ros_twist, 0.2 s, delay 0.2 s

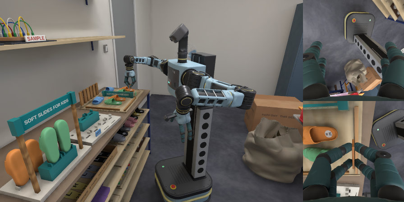R 360 -350 158, 0 -1 -100, -87 49 -1, 0, tips 19 -8 130, 19 7 130, -19 7 131, -19 -7 131. L 242 413 138, -13 -37 -92, 6 -93 36, 112, tips 19 66 131, 19 -66 131, -19 -66 131, -19 66 131. Base. Camera 590 1121 594, -25 -90 -37, -96 28 -2

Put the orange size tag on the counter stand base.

right_twist: {linear: {x: 0.107, y: 0.214, z: 0.000}, angular: {x: 0.00, y: 0.00, z: -0.09}}
right_gripper: {position: 0.000}
right_thumb: {thumb_x: 0.000, thumb_y: 0.000, thumb_z: 0.000}
right_index: {index_x: 0.000, index_y: 0.000, index_z: 0.000}
right_middle: {middle_x: 0.000, middle_y: 0.000, middle_z: 0.000}
right_ring: {ring_x: 0.000, ring_y: 0.000, ring_z: 0.000}
left_twist: {linear: {x: 0.000, y: 0.000, z: 0.000}, angular: {x: 0.00, y: 0.00, z: 0.00}}
left_gripper: {position: 0.112}
left_thumb: {thumb_x: 0.000, thumb_y: 0.000, thumb_z: 0.000}
left_index: {index_x: 0.000, index_y: 0.000, index_z: 0.000}
left_middle: {middle_x: 0.000, middle_y: 0.000, middle_z: 0.000}
left_ring: {ring_x: 0.000, ring_y: 0.000, ring_z: 0.000}
cmd_vel: {linear: {x: 0.000, y: 0.000}, angular: {z: 0.00}}
